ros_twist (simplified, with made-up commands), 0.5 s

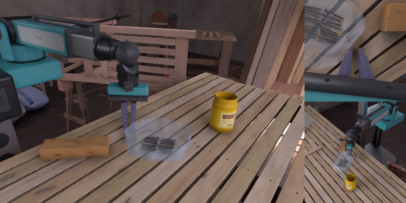R 131 -611 29, -1 0 -100, -64 77 0, 15. Camera -304 -1100 450, 68 60 -43, 67 -74 2

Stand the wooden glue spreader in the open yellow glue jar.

twist: {linear: {x: 0.092, y: -0.037, z: 0.204}, angular: {x: -0.29, y: 0.28, z: 0.32}}
gripper: {position: 0.000}
